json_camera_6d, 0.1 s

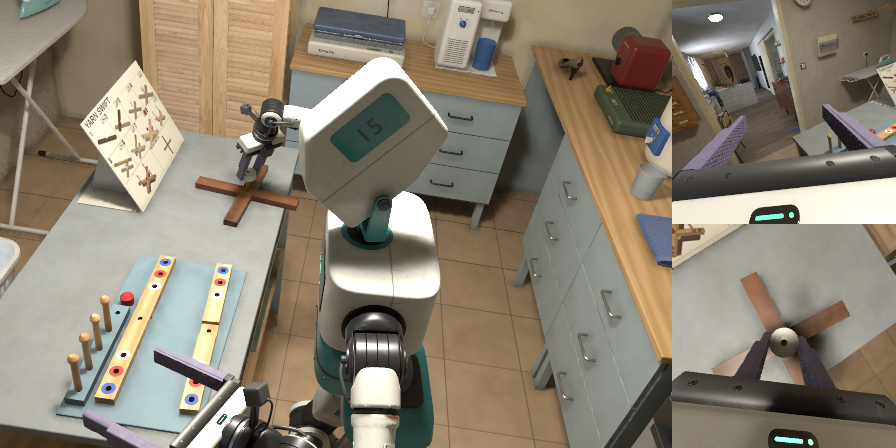R -262 -154 1887, -35 56 75, 73 -34 59, 46. L -285 226 873, -90 -31 32, 43 -43 80, 128. Base. Camera 1151, 13 -78 -61
{"right": {"position": [-0.262, -0.154, 1.887], "rotation": [-0.586, -0.758, 0.285, 0.729, -0.341, 0.593], "gripper": 0.046}, "left": {"position": [-0.285, 0.226, 0.873], "rotation": [0.108, -0.851, -0.514, 0.429, -0.427, 0.796], "gripper": 0.128}, "base": [0.000, 0.000, 0.000]}

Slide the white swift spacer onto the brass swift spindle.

{"right": {"position": [-0.264, -0.144, 1.895], "rotation": [-0.586, -0.759, 0.285, 0.729, -0.341, 0.593], "gripper": 0.036}, "left": {"position": [-0.285, 0.226, 0.872], "rotation": [0.108, -0.851, -0.514, 0.429, -0.427, 0.796], "gripper": 0.128}, "base": [0.000, 0.000, 0.000]}
